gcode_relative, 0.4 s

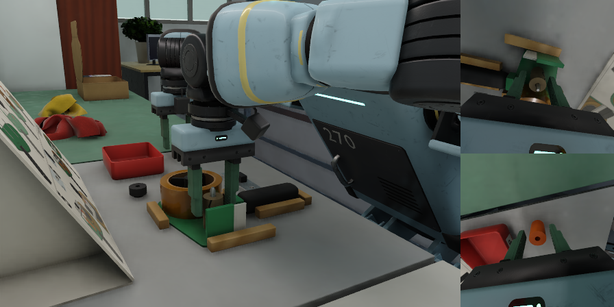R 410 -285 37, 0 0 -100, -100 -6 0, 48. L 465 91 42, 0 0 -100, 100 7 0, 44. Base. Camera 656 579 279, -39 -87 -29, -91 40 1

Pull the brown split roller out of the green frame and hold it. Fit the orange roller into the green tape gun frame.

T1 G91 G1 X-0.2 Y0.0 Z-0.3 A0.3 B0.4 C0.0 S7.8
T2 G91 G1 X0.1 Y0.0 Z-1.1 A0.0 B0.0 C0.0 S4.1
